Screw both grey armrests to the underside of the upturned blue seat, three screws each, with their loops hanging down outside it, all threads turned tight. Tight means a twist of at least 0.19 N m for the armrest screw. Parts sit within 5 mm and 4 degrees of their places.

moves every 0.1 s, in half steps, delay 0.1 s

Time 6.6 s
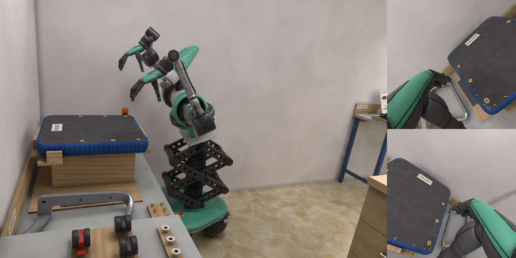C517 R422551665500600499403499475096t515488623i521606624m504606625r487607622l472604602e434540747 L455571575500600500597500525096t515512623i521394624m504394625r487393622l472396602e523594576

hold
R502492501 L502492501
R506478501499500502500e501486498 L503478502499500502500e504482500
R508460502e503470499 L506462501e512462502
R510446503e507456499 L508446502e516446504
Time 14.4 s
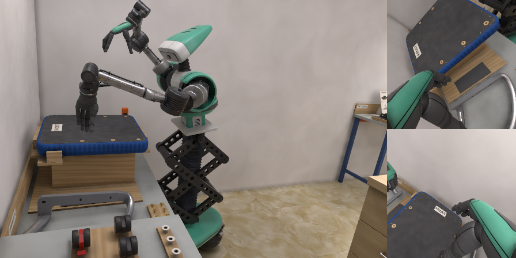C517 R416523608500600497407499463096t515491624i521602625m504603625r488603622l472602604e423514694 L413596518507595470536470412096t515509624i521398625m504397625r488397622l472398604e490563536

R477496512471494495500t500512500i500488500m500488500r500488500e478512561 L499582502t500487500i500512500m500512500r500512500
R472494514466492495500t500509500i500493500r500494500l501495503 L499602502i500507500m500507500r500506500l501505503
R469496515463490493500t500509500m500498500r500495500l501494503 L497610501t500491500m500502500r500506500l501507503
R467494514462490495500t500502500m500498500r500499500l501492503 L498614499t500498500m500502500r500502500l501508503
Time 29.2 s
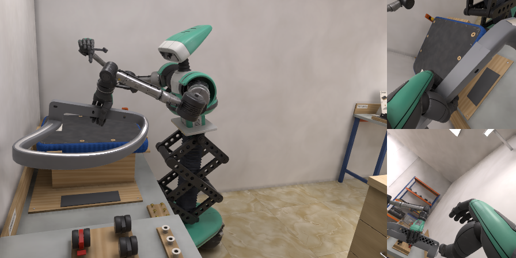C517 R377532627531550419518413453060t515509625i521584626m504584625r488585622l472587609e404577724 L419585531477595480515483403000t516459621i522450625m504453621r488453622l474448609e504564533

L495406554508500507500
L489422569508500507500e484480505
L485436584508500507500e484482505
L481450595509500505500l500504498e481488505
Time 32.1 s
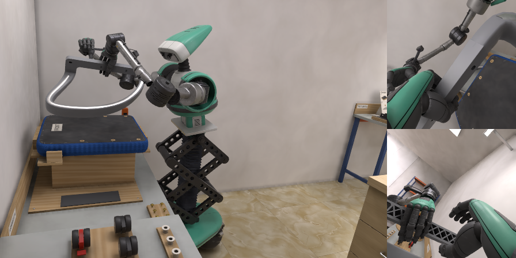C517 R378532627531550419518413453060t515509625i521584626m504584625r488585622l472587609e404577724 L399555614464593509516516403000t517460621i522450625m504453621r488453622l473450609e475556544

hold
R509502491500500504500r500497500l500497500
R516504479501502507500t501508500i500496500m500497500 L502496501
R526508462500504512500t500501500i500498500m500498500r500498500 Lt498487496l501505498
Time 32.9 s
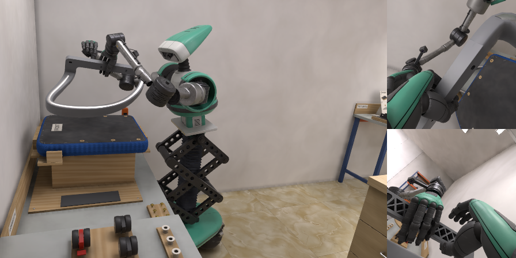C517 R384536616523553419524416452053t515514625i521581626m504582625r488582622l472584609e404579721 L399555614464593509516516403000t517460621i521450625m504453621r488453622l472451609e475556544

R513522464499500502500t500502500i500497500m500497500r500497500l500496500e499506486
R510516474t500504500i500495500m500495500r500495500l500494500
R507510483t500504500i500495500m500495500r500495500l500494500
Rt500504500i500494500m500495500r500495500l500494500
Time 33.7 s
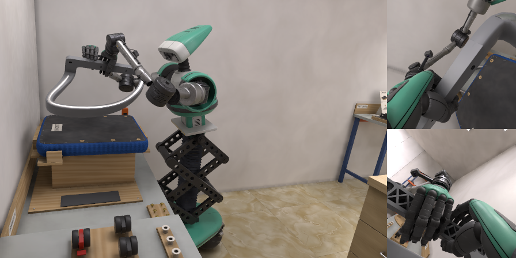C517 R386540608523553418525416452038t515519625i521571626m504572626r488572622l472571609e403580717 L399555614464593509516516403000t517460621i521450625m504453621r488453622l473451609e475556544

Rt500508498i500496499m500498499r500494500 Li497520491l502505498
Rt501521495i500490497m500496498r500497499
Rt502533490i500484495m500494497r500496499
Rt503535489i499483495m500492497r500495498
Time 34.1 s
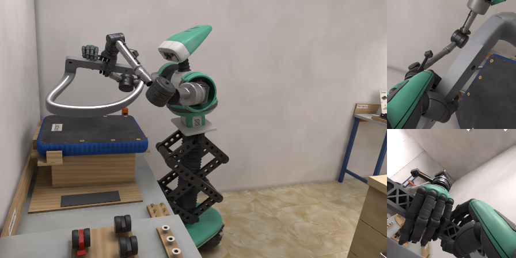C517 R386540608523553418525416452036t515520624i521570625m504571625r488571622l472568609e403580717 L399555614464593509516516403000t517461622i522448626m504453621r488453622l473451609e474556544

Ri499482495r500495499l500499500
R502498501
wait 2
L502500501500500500500t499493498i498511496l501503499
Lt500499500i500501500l500499500
Lt500501500i500499500m500499500r500499500
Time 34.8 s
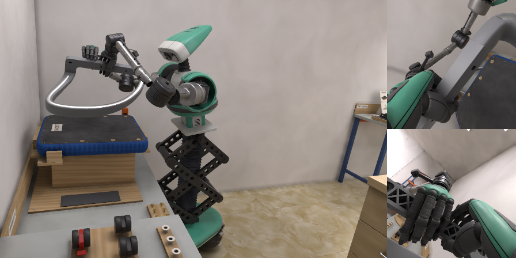C517 R386540608523553418526416452034t515521624i521570625m504571625r487571622l472567609e403580717 L399555614464593511516518403000t517462622i522445627m504453621r488453622l473450609e475557544

R502496501 Lt500501500i500499500m500498500r500498500l500498500
Lt499501499i500501499m500497500r500497500l500498500
L503498502496500500500t499500500i500498500m500496501r500496500l500498500
Lt499508501i500491498m500487502r500488500l499491500
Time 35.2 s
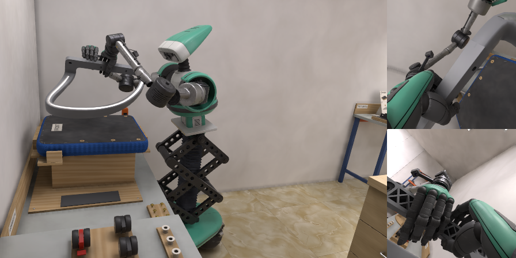C517 R386541608523554419525416452034t515521624i521570625m504571625r487571622l472567609e403580717 L399555614464593510516517403005t517467622i522442628m504450621r488450622l473447609e475557544

Lt498517502i499482497m500482503r500477500l499480500
Lt498526501i500477495m500478503r500475500l498477500
Lt499522501i499481498m500478502r500477500l499482501
Rr501494498 Lt499510500i499490500l500485500
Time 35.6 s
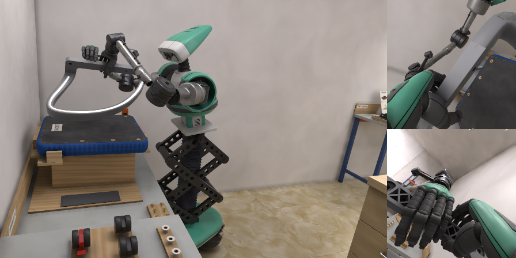C517 R386541608522554419526417451034t516521624i521570626m504571625r487571622l472567609e403580717 L399555614464593509516516402052t515490624i522420624m504426625r488424622l471424610e474556544

Lt500501500i499497501l501491499
Li500500501
hold
hold
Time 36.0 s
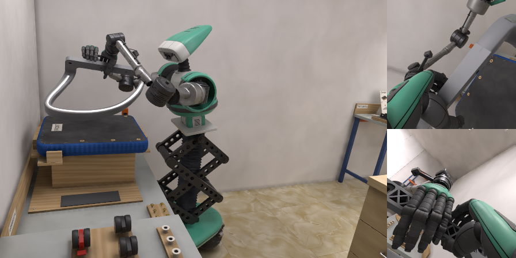C517 R386541608522554419526417451034t516521624i521570626m504571625r488571622l472567609e403580717 L399555614464593509516515402059t515491624i521417625m504418625r488417622l472415609e474556544

hold
Rt502532489
hold
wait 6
L504492500
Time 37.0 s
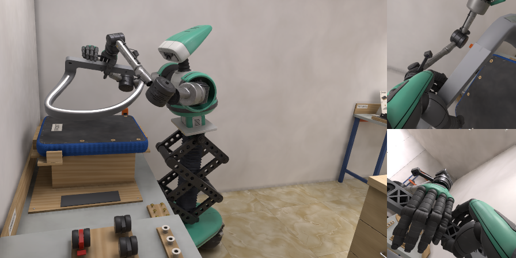C517 R386541608522554419526417451034t516521624i521570626m504571625r488571622l472567609e403580717 L399555614464593509516515402059t515491624i521417625m504418625r488417622l472415609e474556544

L508480498
L518456496
L528430495t500498500
R502496505498500499500 L535416494
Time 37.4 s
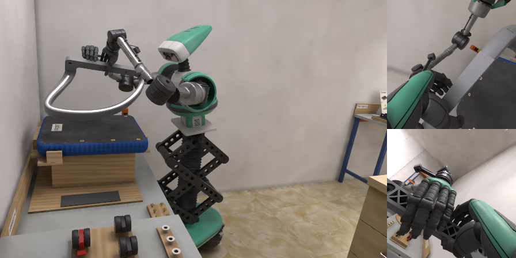C517 R386541608522554419526417451034t516521624i521570626m504571625r488571622l472567609e403580717 L402549613464593509516516402058t515491624i521417625m504418625r488417622l472415609e475555545

R499494513500500500500t501532490 L536416493t500498500e505454507
R494494531507500499500 L530430496
R489492553515500502500 L520452497
R482492577524500502500 L509478500
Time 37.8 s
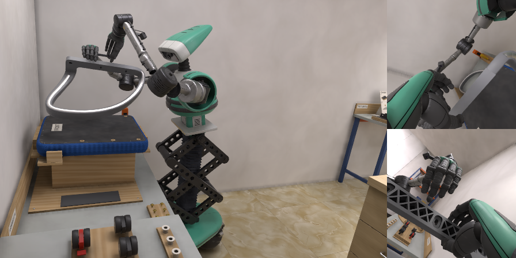C517 R385540612522558421526419448034t515521624i521570626m504571625r488571622l472567609e403578719 L408533612464593509516516402057t515489624i521417625m504418625r488417622l472415609e475546546

R478488597529498502500e502454549 L503492499
R475486607533498502500
R476488608535498503500 L502498501
R478490609534498505500
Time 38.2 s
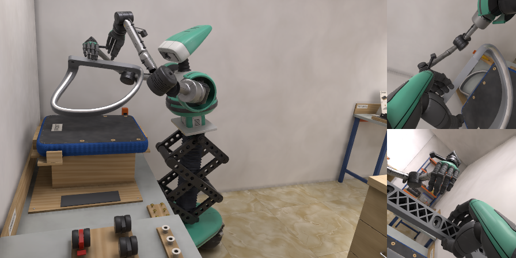C517 R380540635521576439529435429034t515521624i521570626m504571625r488571622l472567609e404568730 L408532612464593509516516402057t515489624i521417625m504418625r488417622l472415609e475545547

R478496609531498506500e511460534
R476500608528498507500e512464532
R476504608527500508500e511468529
R478508605527500508500e510474524
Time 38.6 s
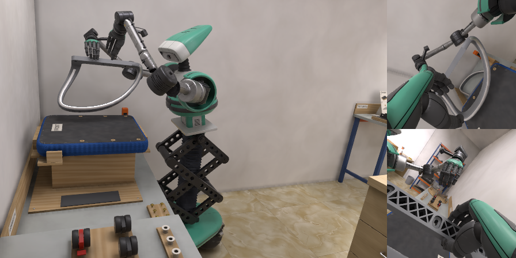C517 R375541655517587454532451419034t515521624i521570626m504571625r488571621l472567609e406563735 L408532612464593509516516402057t515489624i521417625m504418625r488417622l472415609e475545547

R480510601529500509500e512476523
R487522580528498511500
R498542549528498511500
R508566511531498510500
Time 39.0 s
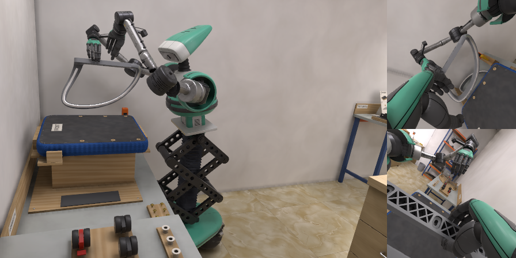C517 R371547675509596474535472411034t515521624i521570626m504570625r488570621l472567609e409559742 L408532612464593509516516402057t515489624i521417625m504418625r488417622l472415609e475545547

R518586480531500510500
R523592463531500510500
R524588461528500511500e501516503
R520568468523500508500e500508500
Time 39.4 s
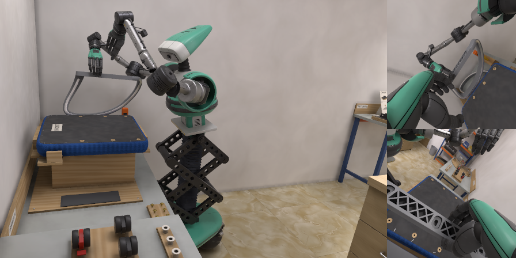C517 R374564671503600492536492407034t515521624i521570626m504570624r488570621l472567609e410563744 L408532612464593509516516402057t515489624i521417625m504418625r488417622l472415609e475545547

R516544479515500506500
R510520490
R505504496503500502500
hold
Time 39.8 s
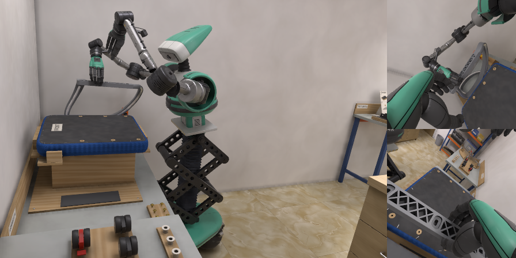C517 R376573667499600501536501407034t515521624i521570625m504570624r488570621l472567609e410565744 L408532612464593509516516402057t515489624i521417625m504418625r488417622l472415609e475545547

Rt501534489m501494499r500496499
hold
hold
hold
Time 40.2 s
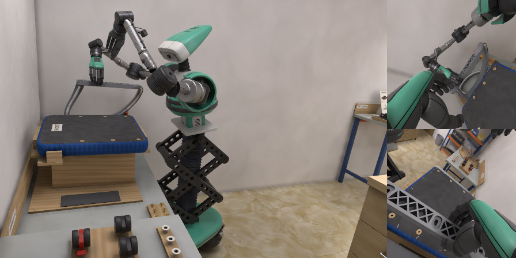C517 R376573667499600501536501407034t515521625i521570625m504570625r487570621l472567609e410565744 L408532612464593509516516402057t515489624i521417625m504418625r488417622l472415609e475545547

R500492500 L503498499
hold
hold
L503498499
hold
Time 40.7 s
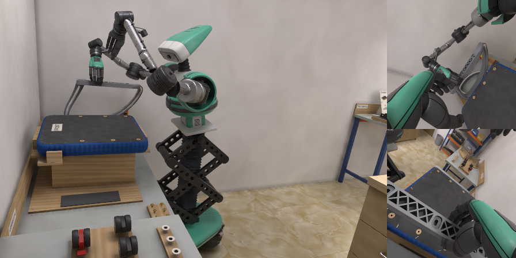C517 R376572667499600501536501407034t515521625i521570625m505570625r487570621l472567609e410564744 L408532612464593509516516402057t515489624i521417625m504418625r488417622l472415609e475545547

hold
R503506499503500499500
R502522497
R500552496505500498500
R499576493505500498500
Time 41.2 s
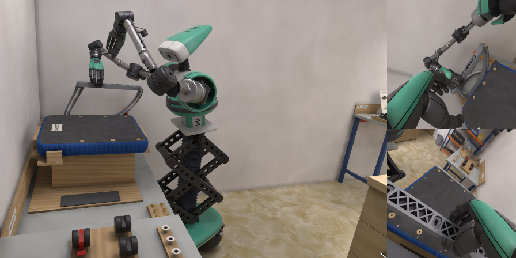C517 R376576666500600501536501407034t515521625i521570625m505570625r487570621l472567609e410565744 L408531612464593509516516402057t515489624i521417625m504418625r488417622l472415609e475545547

R499594490506500497500
R500600488506500497500e503526502
R500598488
R499586490504500500500
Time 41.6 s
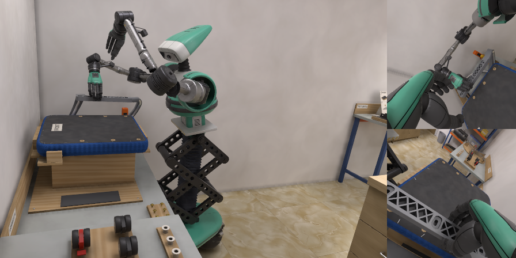C517 R375599664502600504536503407034t515521625i521570625m505570625r487570621l472567609e412573746 L408531612464593509516516402057t515489624i521417625m504418625r488417622l472415609e475545547

R500570491504500500500
R500554491
R502532492
R503516495
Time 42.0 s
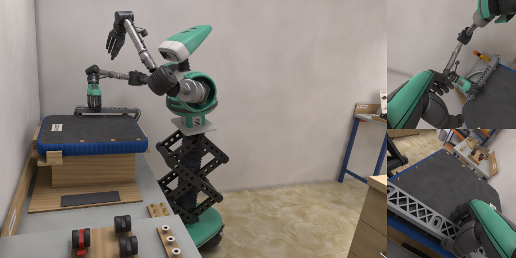C517 R375612662502600506536504407034t515521625i521570625m505570625r487570621l472567609e412577745 L408532612464593509516516402057t515489624i521417625m504418625r488417622l472415609e475545547

R502504497
hold
hold
hold
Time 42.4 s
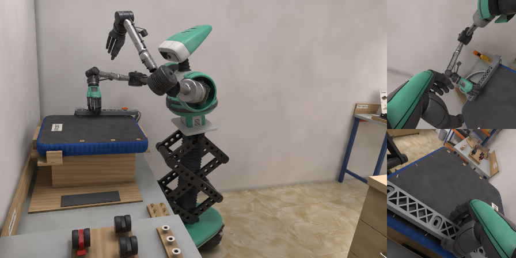C517 R375613662502600505536504407034t515521625i521570625m505570625r487570621l472567609e412578745 L408532612464593509516516402057t515489624i521417625m504418625r488417622l472415609e475545547

R501496503
R503500504503500499500
R503504504
R502506501504500500500
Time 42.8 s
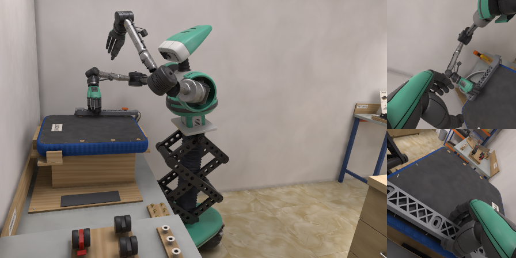C517 R375614662503600506536504407034t515521625i521570625m505570625r487570621l472567609e412578745 L408532612464593509516516402057t515489624i521417625m504418625r488417622l472415609e475545547

R502506501
R502506501503500499500
R502504501
R500502500
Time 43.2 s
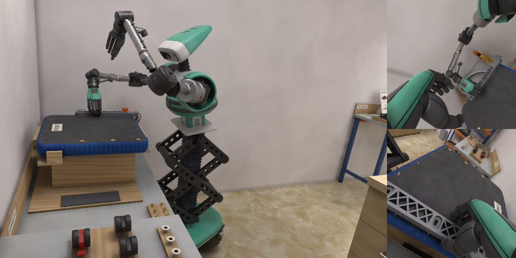C517 R375616663503600506536505407034t515521625i521570625m505570625r487570621l472567609e412579745 L408532612464593509516516402057t515489624i521417625m504418625r488417622l472415609e475545547

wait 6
R501500503
hold
Rt502533489i500482494m500493499r501497500
hold
hold
Rt501517496i499490498m500497499r500498500
R500500500t499500500i499500500m500500499r499500500
Rt500499500i500501500m500501500r499501500l500501500
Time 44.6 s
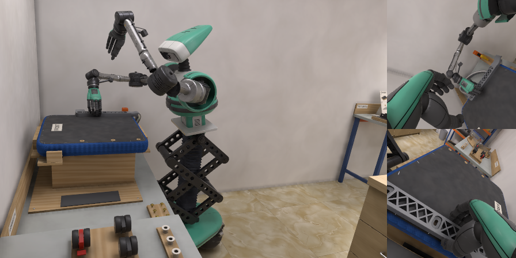C517 R375616663503600506536505407035t515521625i521570625m504571625r488571621l472567609e413579745 L409531612464593509516516402057t515489624i521417625m504418625r488417622l472415609e475545547

Rt500499500i500502500m500502500r500502500l500502500
Rt500499499i500502500m500502500r500502500l500503500
Rt500498499i500503500m500503500r500503500l500504500
Rt500493499i500508500m500508500r500508500l500513500
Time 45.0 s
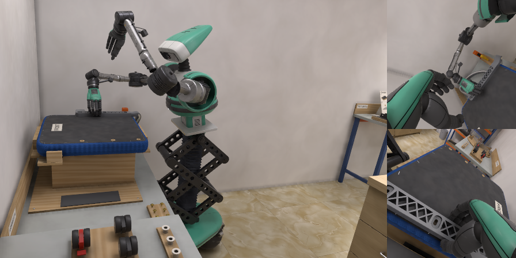C517 R375616663503600507536505407041t515518624i521573625m504573625r487573621l472570609e412579745 L408532612464593509516516402057t515489624i521417625m504418625r488417622l472415609e475545547

Rt500492500i500509500m500510500r500510500l500515500
Rt500494500m500507500r500507500
Rt500498500
Rr500501500
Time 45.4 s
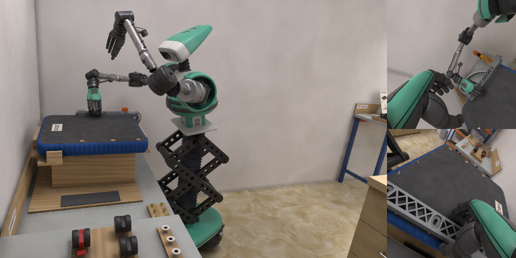C517 R375616663503600507536506407057t515511624i521582625m504582625r487582621l472585609e412579745 L409531612464593509516516402057t515489624i521417625m504418625r488417622l472415609e475545547

hold
R500494500
R500484500
R500468500
R500448500e494478499
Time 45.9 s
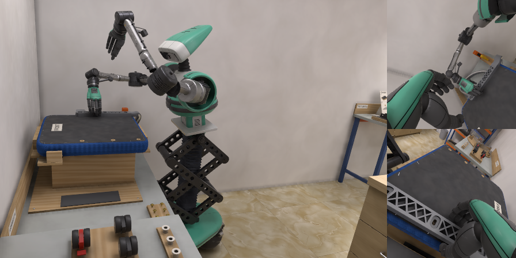C517 R375614663503600507536506407057t515511624i521582625m504582625r487583621l472585609e412578745 L408531612464593509516516402057t515489624i521417625m504418625r488417622l472415609e475545547

R500440500
R500444500
R500458500
R500476500
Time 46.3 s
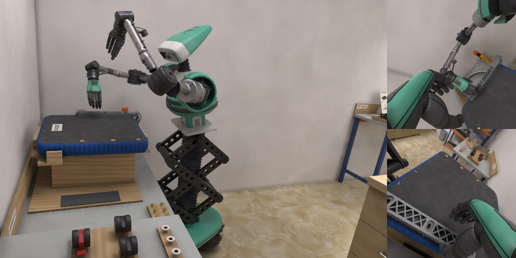C517 R375602663503600507536506407057t515511624i521582625m504582625r487583621l472585609e411574744 L409531612464593509516516402057t515489624i521417625m504418625r488417622l472415609e475545547

R500490500
hold
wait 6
R492504510502500501500t500499500i500502500m500502500r500502500l500502500
R482510524503500504500
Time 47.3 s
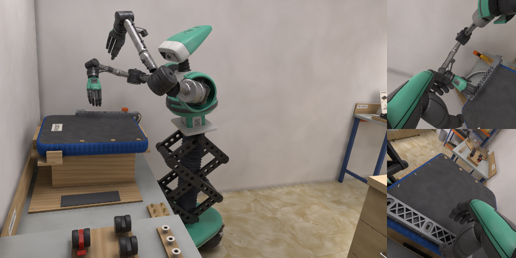C517 R375601663503600507536506407057t515511624i521582625m504582625r487583621l472585609e411574744 L409531612464593509516516402057t515489624i521417625m504418625r488417622l472415609e475545547

R463516546506502506500
R451520564510502508500
R438526578513500510500
R434530585512500511500e506492510
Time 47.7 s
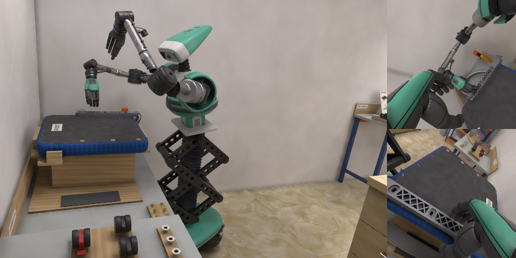C517 R367605673499599512535512407059t515510624i521584625m504584625r487584621l472587609e412574746 L409531612464593509516516402057t515489624i521417625m504418625r488417622l472415609e475545547

R432530586512500511500e505492507
R432528586512500511500e503492504
R435534583514500512500
R438538578512500511500
